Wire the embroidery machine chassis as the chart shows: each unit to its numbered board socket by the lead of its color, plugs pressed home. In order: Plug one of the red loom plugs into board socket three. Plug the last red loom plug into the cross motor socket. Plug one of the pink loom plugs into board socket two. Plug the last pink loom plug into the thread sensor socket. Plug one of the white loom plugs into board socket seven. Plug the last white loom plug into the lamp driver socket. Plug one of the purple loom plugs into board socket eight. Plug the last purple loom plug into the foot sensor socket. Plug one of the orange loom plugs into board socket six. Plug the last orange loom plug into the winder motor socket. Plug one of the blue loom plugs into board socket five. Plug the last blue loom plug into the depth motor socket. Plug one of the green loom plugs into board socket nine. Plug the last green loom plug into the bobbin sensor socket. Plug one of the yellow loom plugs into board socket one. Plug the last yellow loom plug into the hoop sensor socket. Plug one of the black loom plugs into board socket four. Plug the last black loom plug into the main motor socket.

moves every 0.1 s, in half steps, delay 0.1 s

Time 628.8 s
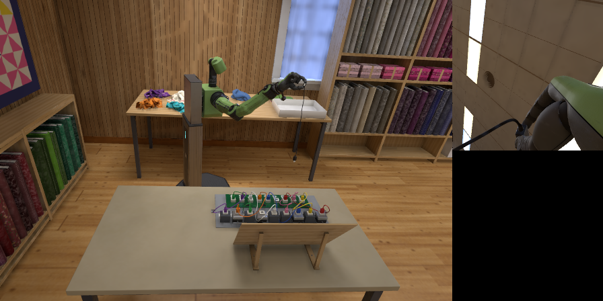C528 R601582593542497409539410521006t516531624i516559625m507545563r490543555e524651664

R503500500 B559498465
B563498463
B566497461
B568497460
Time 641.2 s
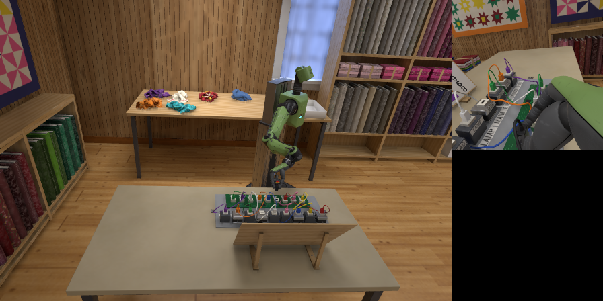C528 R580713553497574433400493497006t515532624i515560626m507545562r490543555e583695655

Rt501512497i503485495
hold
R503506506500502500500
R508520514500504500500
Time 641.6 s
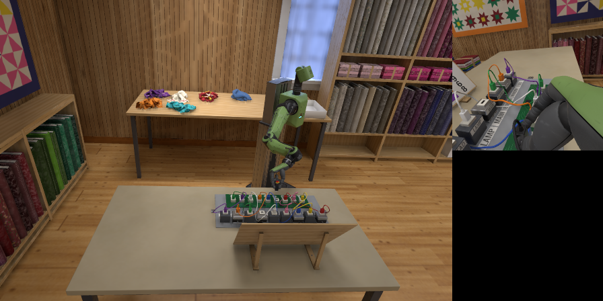C528 R580713553497574433400493497006t515531624i517559626m507545562r490543555e583695655

R509532516499504499500
R505538509
R502536496499498496500
R499526476499494493500
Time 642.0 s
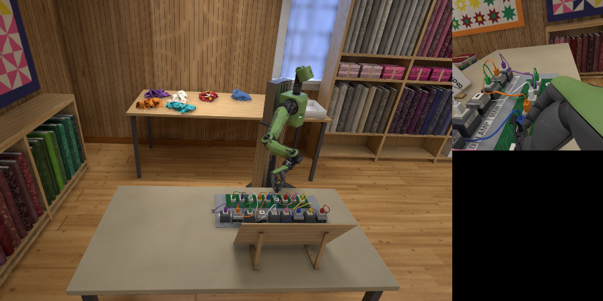C528 R581719556496573432400494499006t515531624i517559626m507545562r490543555e582698657

R498514469500494492500
R496502476500496494500
R498498486500496497500
hold
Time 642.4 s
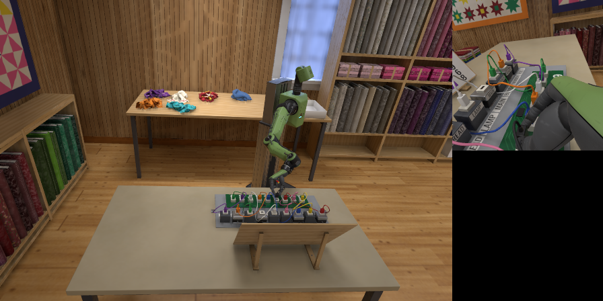C528 R581723551502573432400499495006t515531624i517558626m507545562r490543555e586698656

hold
R500500500
hold
hold
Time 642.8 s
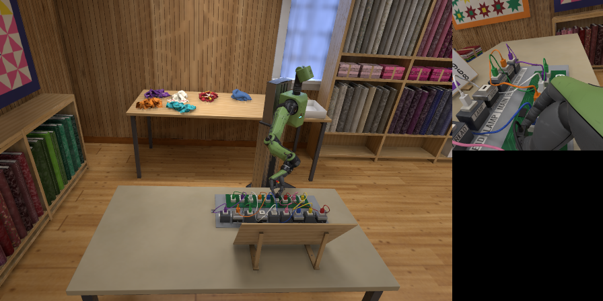C528 R581723550503573432400499494006t515531624i517558626m507545562r490543555e586698655

hold
hold
hold
hold
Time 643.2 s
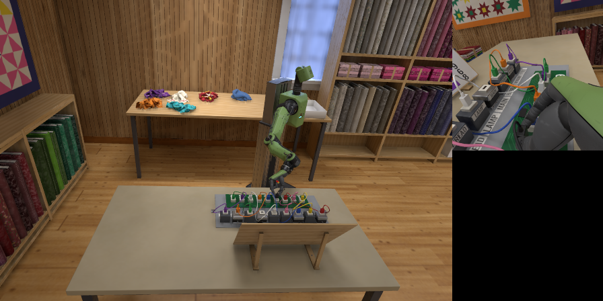C528 R581723550503573432400499494006t515531624i517558626m507545562r490543555e586697655

hold
hold
hold
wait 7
R500500500499502499500
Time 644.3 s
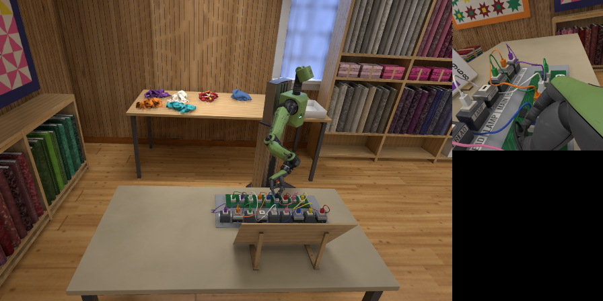C528 R581723550503573432400499494006t515531624i517558626m507545562r490543555e586697655

R499502501499504496500t502518494i502482493
R499506501497506494500t502519494i502481493
R499508501497506494500
R500508503
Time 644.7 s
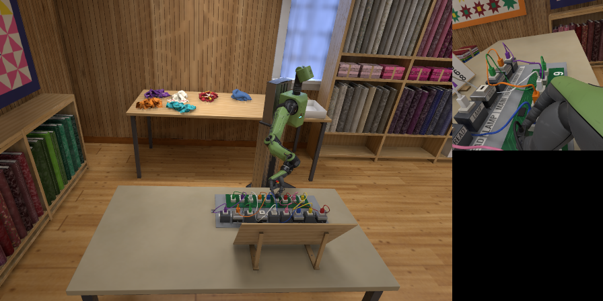C528 R581724550503572431400502498006t514531624i516558626m507545562r490543555e586698655

R503506503500500500500
R504506504
R505506506
R507506507501500501500
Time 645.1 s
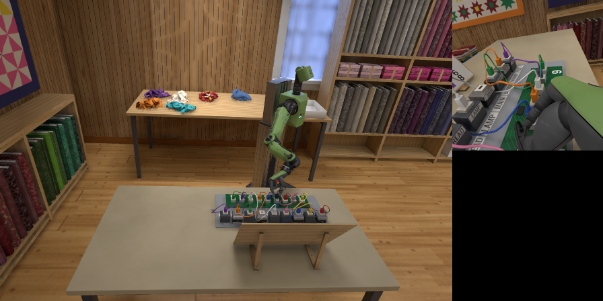C528 R581724551503572430400502498006t514531624i516558626m507545562r490543555e586698656

R507504507
R504504504
R501502501500500500500
R499502501
